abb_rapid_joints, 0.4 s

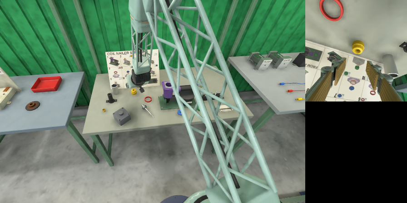R joints -15 50 117 1 -29 -1, 905 237 106, 66 17 -73, -25 97 0, 62. Torso joints 146. Camera 59 200 815, 67 -9 -73, -13 -99 0
MoveAbsJ [-15.4,49.6,116.9,1.4,-29.3,-0.6], vmax, fine, tool0;
g_MoveTo 62.2;
Set_torso [146.4];

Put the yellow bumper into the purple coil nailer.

MoveAbsJ [-15.3,51.7,115.8,1.2,-30.2,-0.4], vmax, fine, tool0;
